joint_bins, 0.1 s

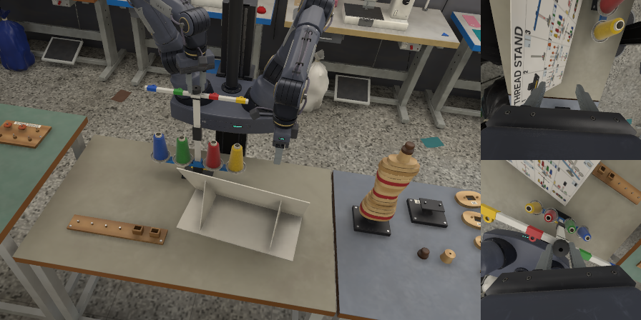R joints 4 13 50 103 -24 84 -159, 325 -71 412, 0 0 -100, 53 -85 0, 31. L joints -17 24 -15 92 -16 67 -80, 477 223 318, 0 0 -100, -100 0 0, 60. Torso joints 570. Base. Camera 1329 175 1099, -71 -6 -70, -14 99 6

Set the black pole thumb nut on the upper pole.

127 127 126 129 129 127 138 1 128 128 128 128 128 128 128 140 128 128 128 128
